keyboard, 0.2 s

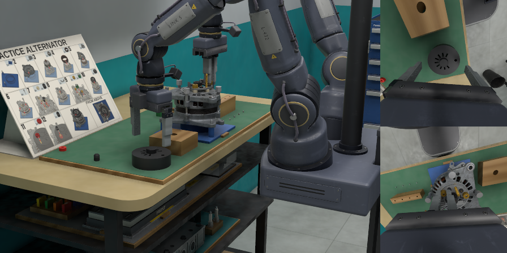R 60 379 1792, 1 100 0, -57 1 -82, 14. L -93 461 1493, 0 100 0, 67 0 -75, 110. Base. Camera 547, 0 28 96, 100 -1 0

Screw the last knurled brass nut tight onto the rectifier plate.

R> s1 e24 x14
